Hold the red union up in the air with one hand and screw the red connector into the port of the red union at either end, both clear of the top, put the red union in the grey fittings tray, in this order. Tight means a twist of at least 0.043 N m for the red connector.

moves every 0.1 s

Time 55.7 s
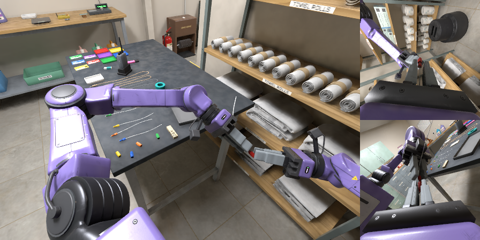C543 R559606328404502527524551583011e600569238 L553604330573547450480585550018e431572342

L500499500494496504500
Le501484498
hold
hold
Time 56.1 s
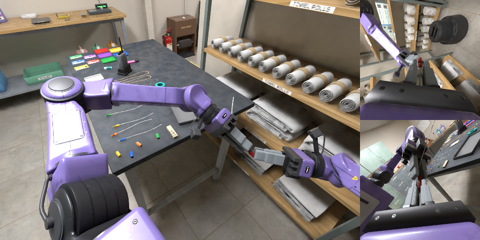C543 R559605328404502527524551583011e600569238 L553604330573547450476586545018e432566341

hold
L500500500500500500482
hold
hold
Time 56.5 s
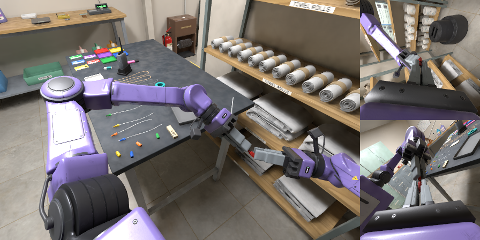C543 R558605328404502527524551583011e600569238 L553604330573547450476586545008e432566341

hold
L500500500502501499500
L500500500515509490500
L500500500532520479500
L500501500546530469500
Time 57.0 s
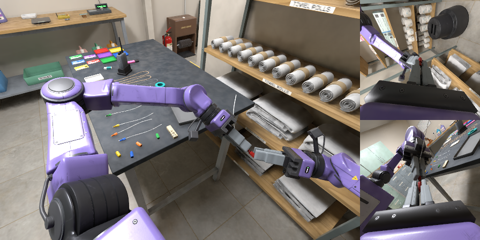C543 R558605328404502527524551583011e600569238 L553604330573547450495576564008e431567341

L500501500553534464500
L500501500555535463500
L500500500556534463500
L500500500556534463500
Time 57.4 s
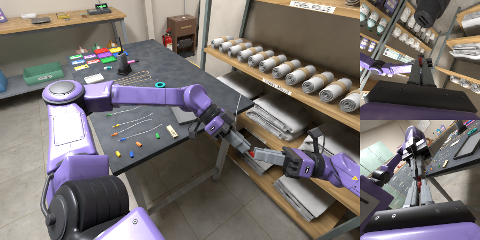C543 R558606328404502526524551583011e600569238 L553604330573547450548516586008e431569341

L500500500555534463500
L500501500555535463500
L500501500555535463500
L500501500555535462500
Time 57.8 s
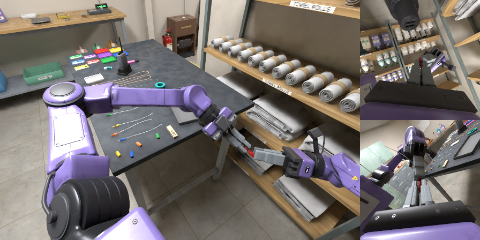C543 R558606328404502526524551583011e600569238 L553604330573547450568444547008e431571341

L500500500555535462500
L500501500555535462500
L500501500555534462500
L500501500555534462500
